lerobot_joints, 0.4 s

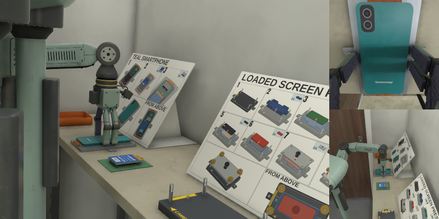R joints -23 102 79 110 75 96 -22, 603 -248 31, 0 0 -100, -92 -40 0, 84. Torso joints 571. Base. Camera -461 -249 333, 97 -16 -19, -15 -99 8
{"j1.pos": -23.5, "j2.pos": 101.7, "j3.pos": 78.9, "j4.pos": 110.4, "j5.pos": 75.0, "j6.pos": 96.2, "j7.pos": -22.4, "grip.pos": 70, "t1.pos": 570.8, "forward.pos": 0.0, "left.pos": 0.0, "turn_left.pos": 0.0}

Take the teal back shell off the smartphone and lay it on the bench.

{"j1.pos": -23.5, "j2.pos": 101.8, "j3.pos": 79.1, "j4.pos": 110.4, "j5.pos": 75.0, "j6.pos": 95.7, "j7.pos": -22.3, "grip.pos": 52, "t1.pos": 570.9, "forward.pos": -0.2, "left.pos": -0.1, "turn_left.pos": 0.0}
